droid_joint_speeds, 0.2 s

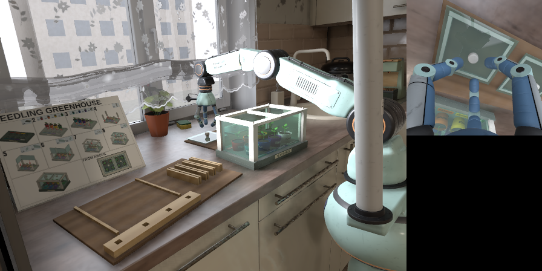R joints 0 53 39 0 80 95, 683 4 83, 4 0 -100, -9 -100 0, 39, tips 0 -28 147, 24 13 147, -24 14 147. Torso joints 304. Base. Camera -251 848 397, 72 -63 -28, -67 -74 -7

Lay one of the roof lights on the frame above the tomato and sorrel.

[0.00, 0.02, -0.03, 0.00, 0.01, 0.00, 0.73, 0.000, 0.000, 0.000, 0.000, 0.000, 0.000, 0.000, 0.000, 0.000, 0.000, 0.000, 0.000, 0.00]
